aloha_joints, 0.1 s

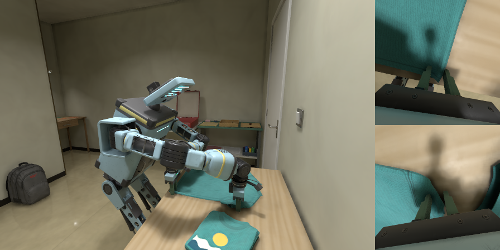R joints 117 22 -110 66 -78 66 -139, 621 -156 795, 1 10 -99, -1 -99 -10, 30. L joints 95 -10 -94 101 69 -97 111, 275 -120 793, -1 5 -100, 0 -100 -5, 29. Torso joints 390. Base. Camera 631 -933 1346, -31 93 -20, 95 31 -2
[1.650, -0.172, -1.646, 1.770, 1.196, -1.694, 1.939, 0.27, 2.036, 0.386, -1.928, 1.144, -1.357, 1.154, -2.421, 0.27, 0.390, 0.000, 0.000, 0.000]

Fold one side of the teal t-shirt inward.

[1.647, -0.169, -1.648, 1.769, 1.195, -1.691, 1.938, 0.27, 2.034, 0.387, -1.927, 1.148, -1.357, 1.149, -2.420, 0.27, 0.389, 0.000, 0.000, 0.000]
